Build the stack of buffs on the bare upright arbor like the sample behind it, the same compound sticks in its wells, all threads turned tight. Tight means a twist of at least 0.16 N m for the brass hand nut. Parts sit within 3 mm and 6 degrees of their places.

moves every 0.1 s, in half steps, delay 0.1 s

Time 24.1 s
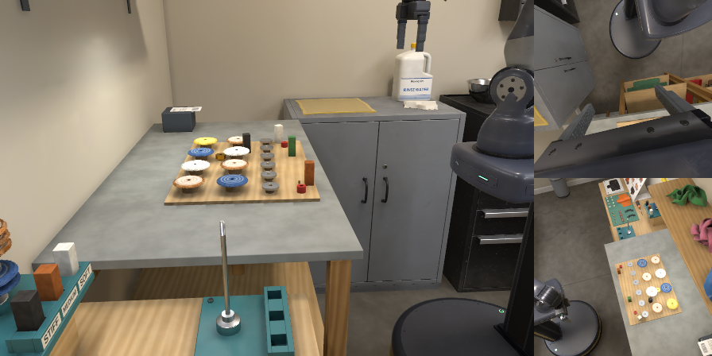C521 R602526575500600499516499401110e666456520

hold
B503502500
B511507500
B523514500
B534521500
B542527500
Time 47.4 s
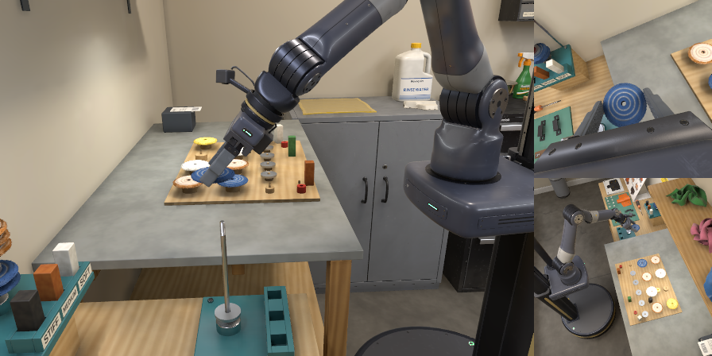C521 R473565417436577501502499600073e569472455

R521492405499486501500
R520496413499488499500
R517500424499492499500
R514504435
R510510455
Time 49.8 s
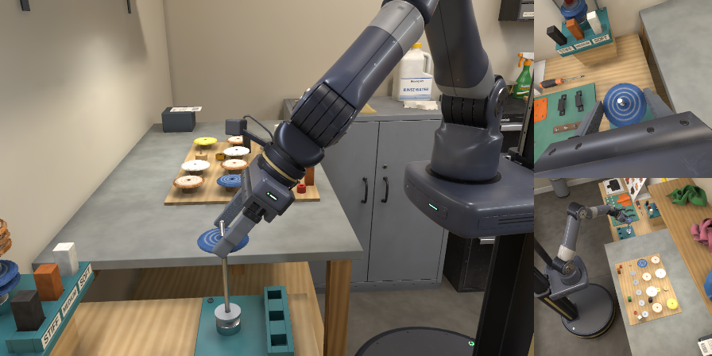C521 R480581388436577494491500600073e566483440

R501580501
R503580500
R503572500
R501560501
R501544501
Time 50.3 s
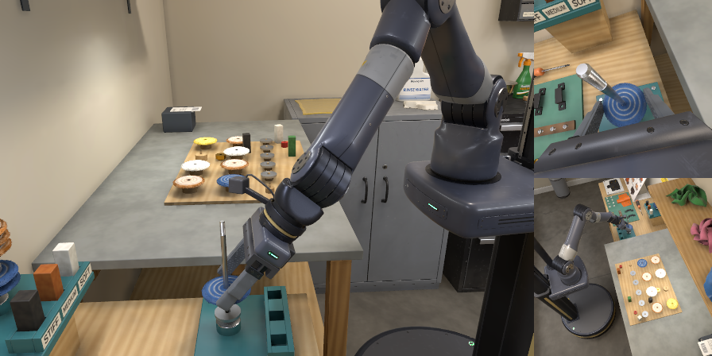C521 R480604388436577495492500600073e558496432

R501532501
R503520503500498500515
R501508501
hold
hold
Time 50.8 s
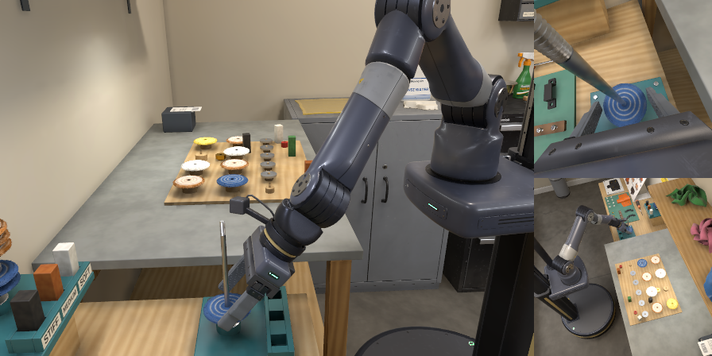C521 R480609387436577494491500600088e557499431

R503498503
hold
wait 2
R514482503500500500504
R530462505
R545444510499502501500
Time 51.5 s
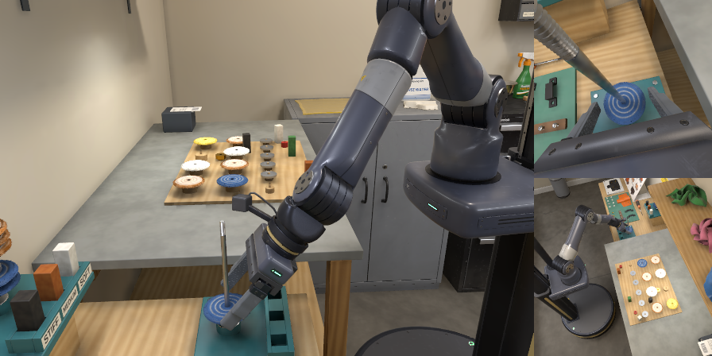C521 R483606388436577494491500600092e559496432

R550436522500506500500
R541438547500514500500
R524448573500522500500
R506462592500524500500
R494470603500526500500
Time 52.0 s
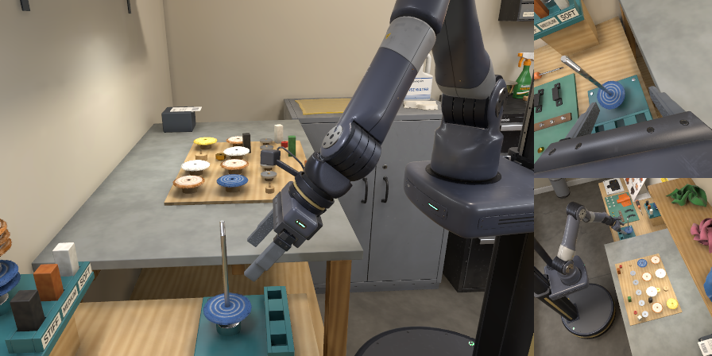C521 R491592399436576501502500600092e567483438

R486478611500528500500
R481484610500528500500
R479486610500528500500
R480486611501530499500
R481486610501530499500
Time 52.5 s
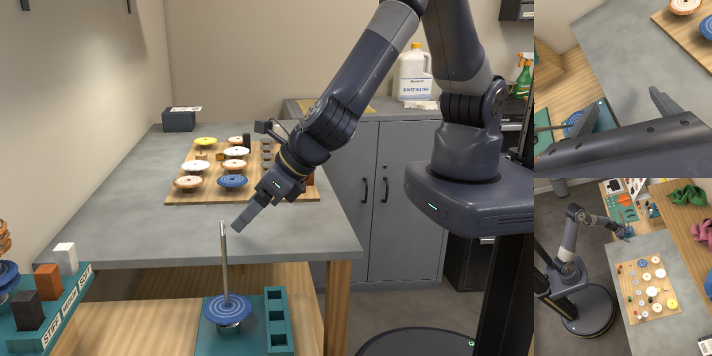C521 R485587431439577519531500595092e565476452

R481486610500528500500
R481486610501528501500
R481486610501528501500
R482486607500528500500
R483488605500528500500
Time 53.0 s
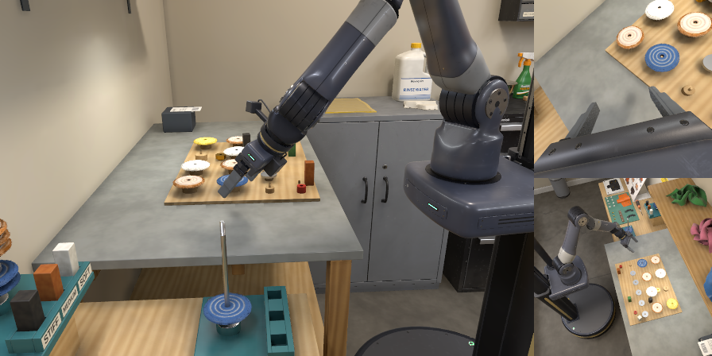C521 R480583461446577535554500584092e562474463

R483490603500526500500
R483492597500524500500
R485496587501516501500
R487502574501510501500
R492510553
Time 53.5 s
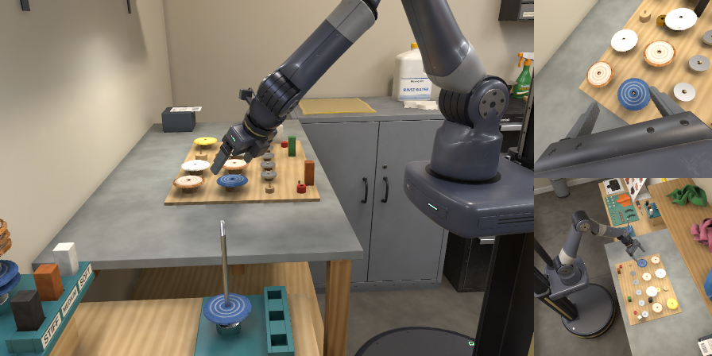C521 R475582483453577544568500573092e559474471

R494514532
R498508515
hold
R503498500
hold
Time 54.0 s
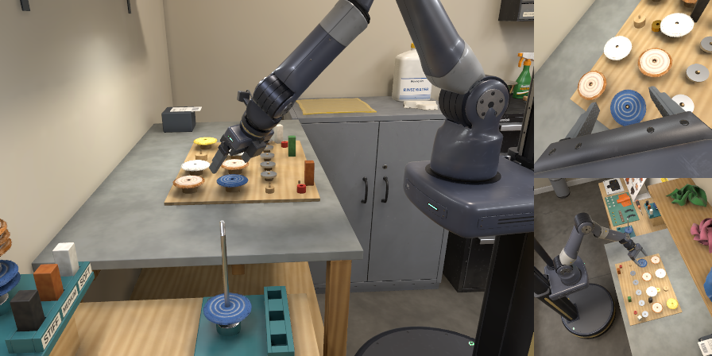C521 R474584489453577544569500572092e557475475

hold
hold
hold
R500500500
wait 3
R503514500
R503530500
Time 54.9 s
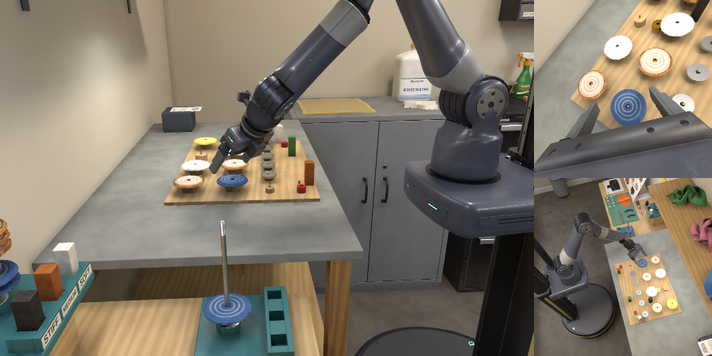C521 R474585489453576544569500572092e556476474

R501536501
R503530503
R504524502
R503518500
hold
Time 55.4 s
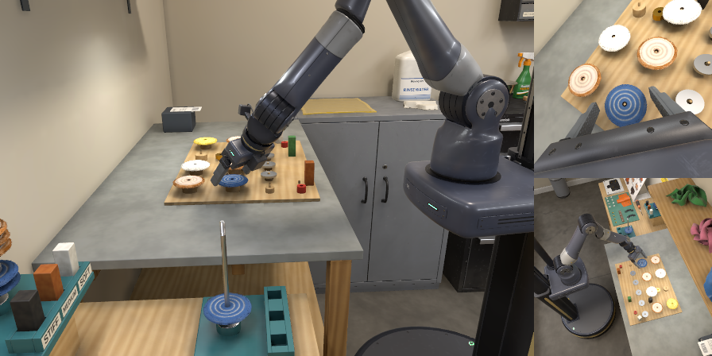C521 R474593489453576544569500572092e551480473

R501502501
hold
R501498501500500500460
R501498501500500500460
R501498501500500500460
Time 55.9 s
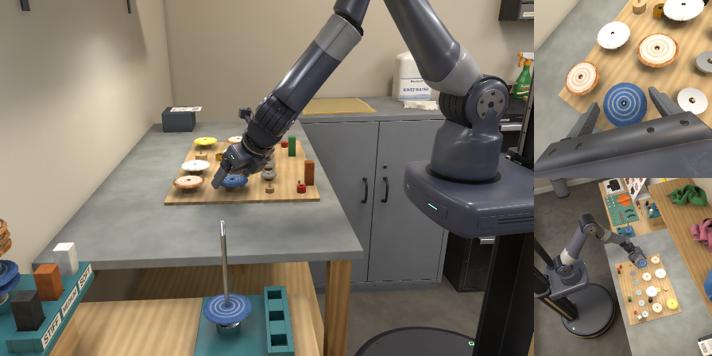C521 R474594489453576544569500572081e551480473

R501498501500500500460
R501498501500500500460
R501500501500500500490
R501500501500500500490
R501498501500500500490
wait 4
R503484500
R501466499
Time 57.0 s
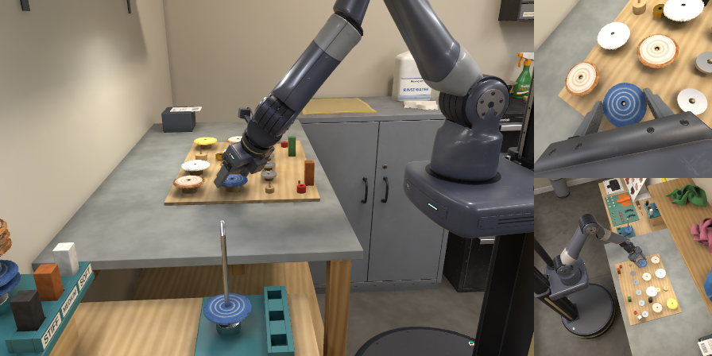C521 R474594489454577545569500572073e552480474

R502450490500498500500
R502442476500496500500
R505440446500488500500
R503446418500478500500
R505458403500474500500
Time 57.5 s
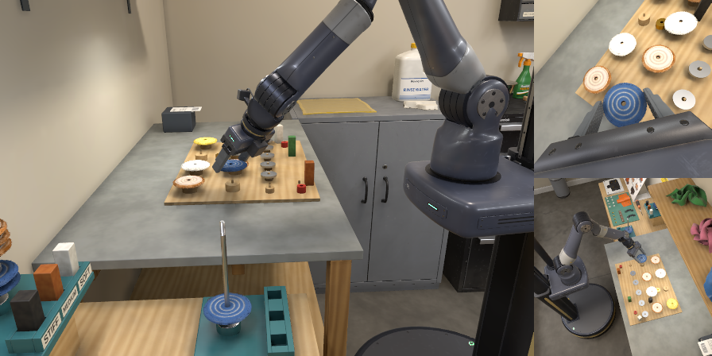C521 R475581483451577542566500576073e559474472

R506466397500472500500
R504474395500470500500
R504478395499470501500
R504480393497470500500
R506482391499470499500
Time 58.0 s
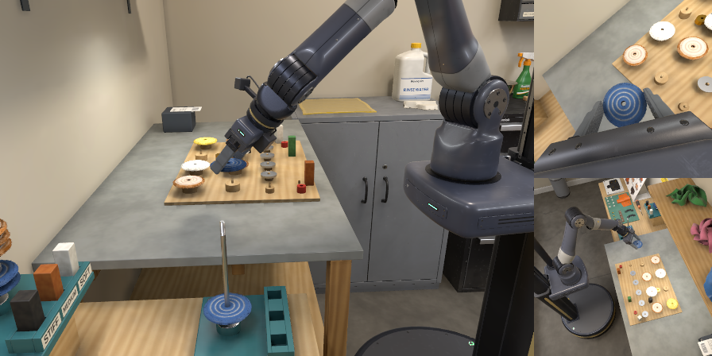C521 R476572452441576527541500591073e568470463

R506482394500472500500
R507482393500472500500
R506484394499470501500
R506484394499470501500
R507484396500472500500
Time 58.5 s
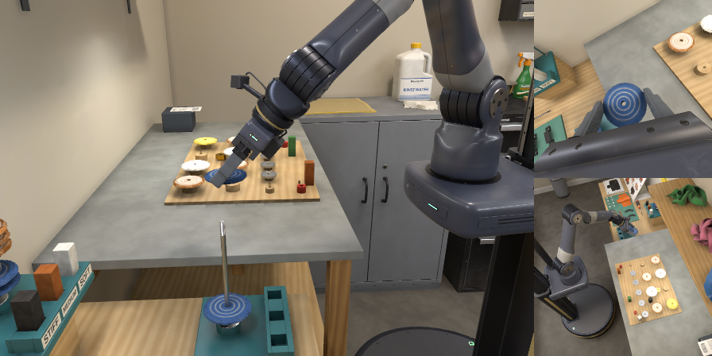C521 R477568426437577512518500598073e570471457

R507484398499472499500
R505488405499474499500
R506490413499478501500
R507496422499486501500
R505502438
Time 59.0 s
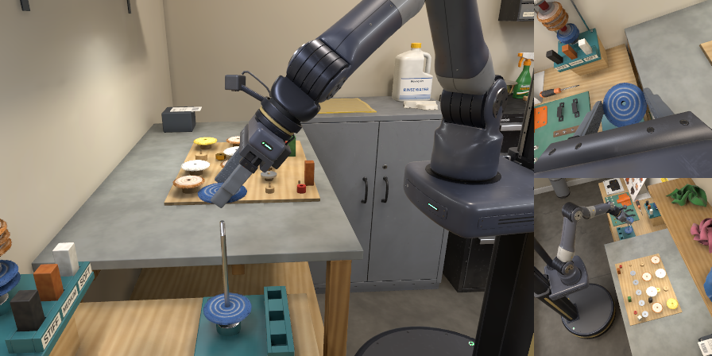C521 R479565396436577495493500600073e570475447

R502508458
R501514477
R502516493
R503518500
R503518503
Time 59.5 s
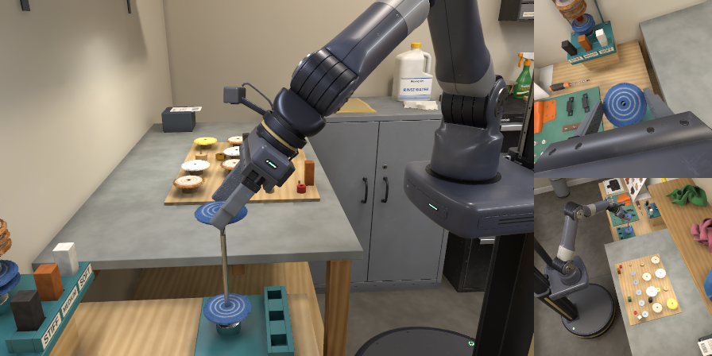C521 R480569388436577495492500600073e569479442

R501516501
R500508503
hold
R503498503
R503498503
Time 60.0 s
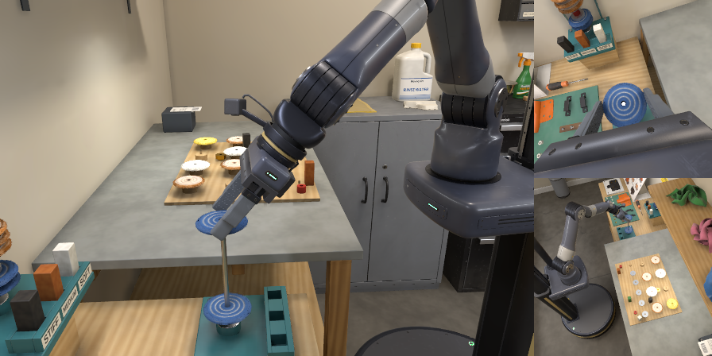C521 R480572388436577495492500600073e568480442

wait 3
R501498504
hold
hold
R501514504
R501534504
R500558503
R501570501
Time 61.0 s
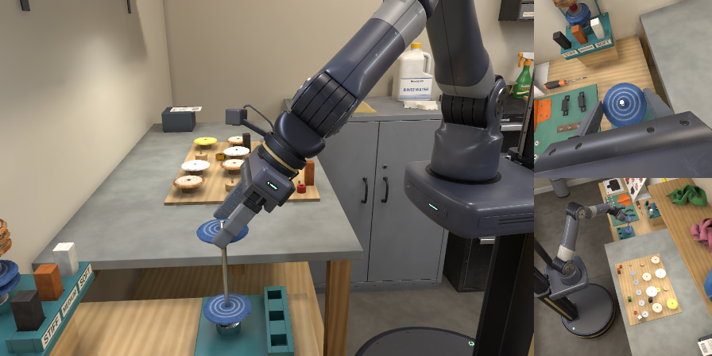C521 R480577388436576494491500600073e567481441

R501578501
R501576501
R501574501
R501566501
R501554501
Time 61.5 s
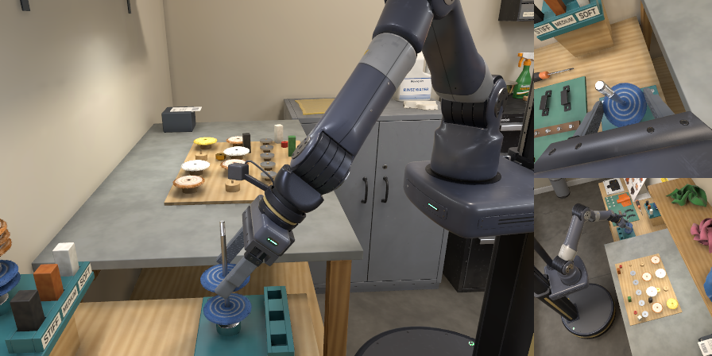C521 R480599388436577495492500600073e560493434

R503540500
R501526501
R501516501500498500515
R503508503
hold
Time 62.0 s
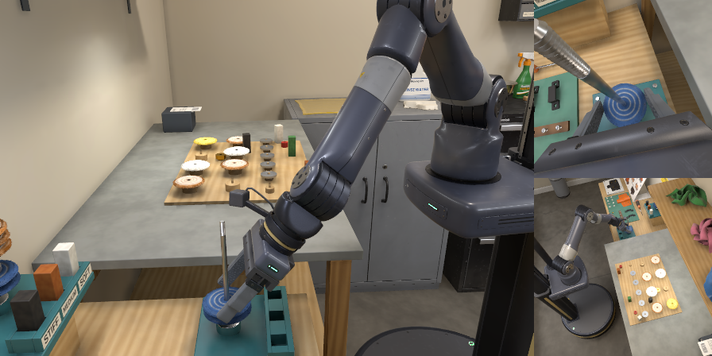C521 R480606388436577494491500600080e558498431

R501498501
hold
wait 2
R514482503
R529466508
R537456528500502500500
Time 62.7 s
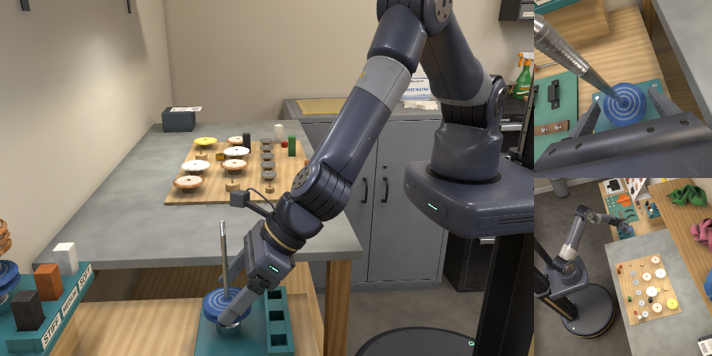C521 R481604388436577494491500600088e560494432

R536456554500504500469
R528462578500510500500
R520472593500518500500
R514480601500522500500
R513482605500522500500
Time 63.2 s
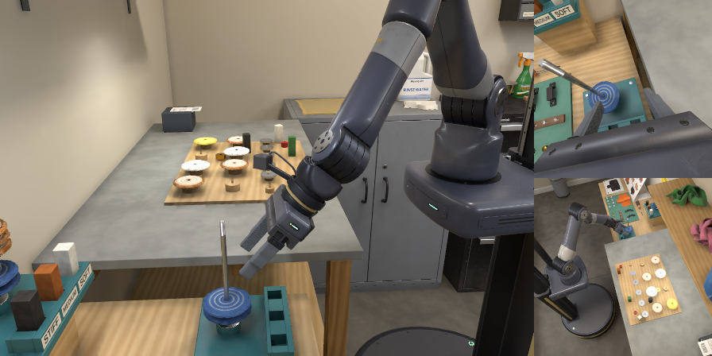C521 R488595403436576499498500600070e564484440

R510484608500522500500
R510486608500524500500
R508486606500524500500
R510486608500524500500
R510486608500524500500
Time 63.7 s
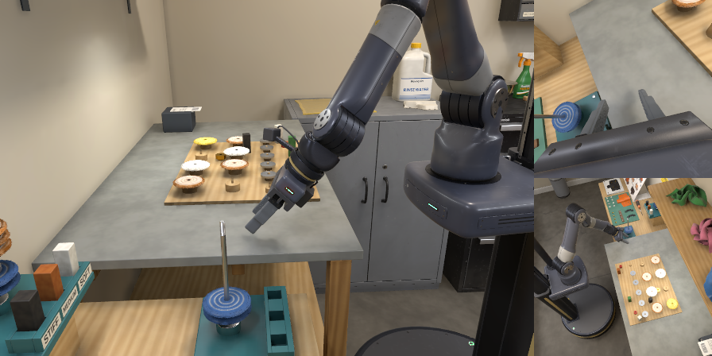C521 R491592431437576512519500598057e566476452

R511486607501524499500
R510486608501522499500
R510486608500522500500
R510486608500524500500
R511486607500524500500
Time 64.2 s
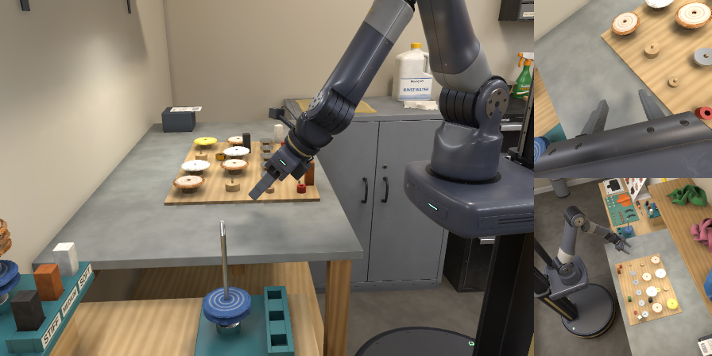C521 R493588463442577526542500591057e568469467

R511486604501524501500
R510486602501522501500
R510490597501520499500
R510492594501520499500
R508498585500514500500
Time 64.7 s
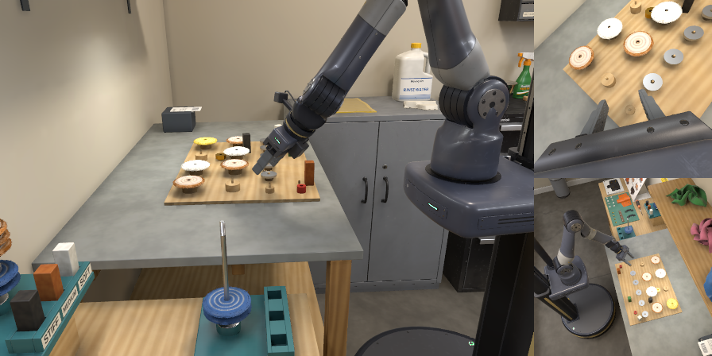C521 R495585490448577538559500581057e569467478

R507504572500506500500
R506510551
R504512531
R501508513
hold
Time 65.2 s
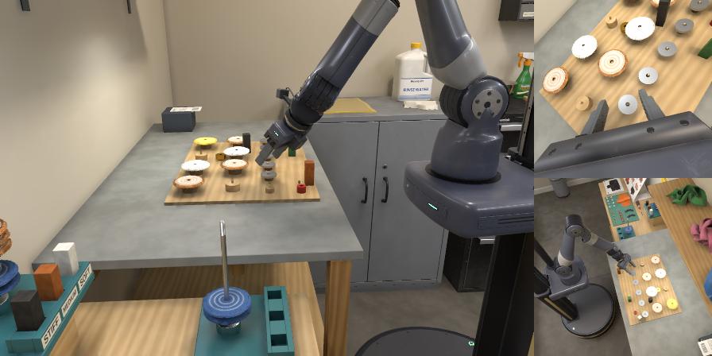C521 R496587505450577540563500578057e567467484

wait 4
R500500500
hold
hold
hold
R500516500
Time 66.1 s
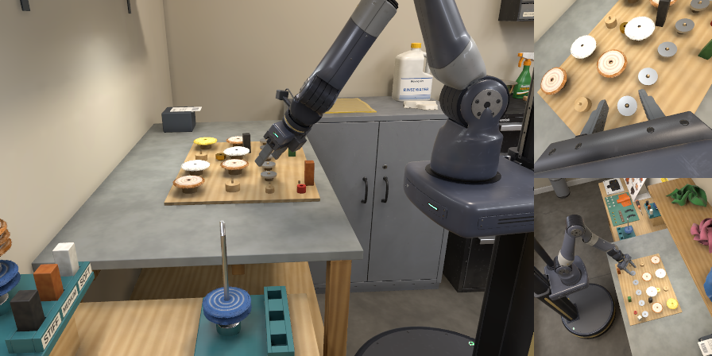C521 R496587505450577540563500578057e567467484

R500530500
R499536501
R500530503
R501524501
R501518501
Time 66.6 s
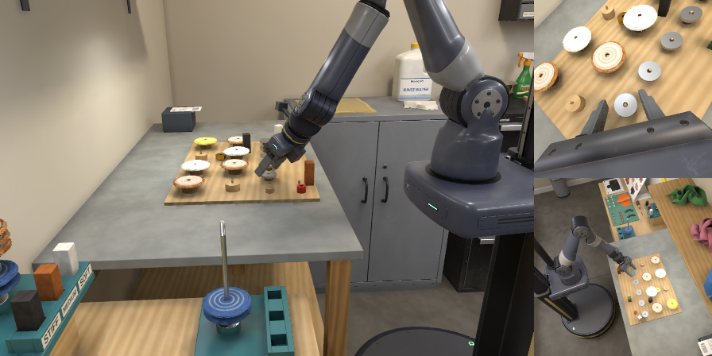C521 R496595505450577540563500578057e560472483

R501510501
hold
hold
R501498499500500500460
R501498499500500500460
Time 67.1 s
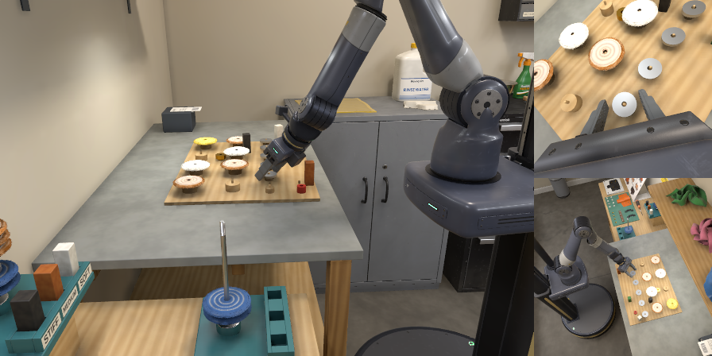C521 R496596505450577540563500578055e559473483

R501500501500500500460
R501500501500500500460
R501500501500500500490
R501500501500500500490
R501500501500500500490
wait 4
R501484501
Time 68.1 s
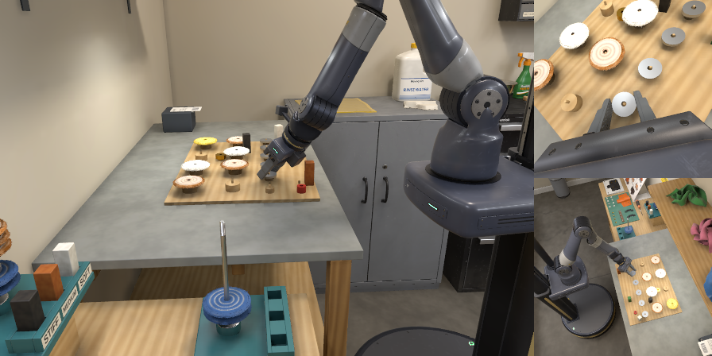C521 R496596505450577540563500578041e559473483

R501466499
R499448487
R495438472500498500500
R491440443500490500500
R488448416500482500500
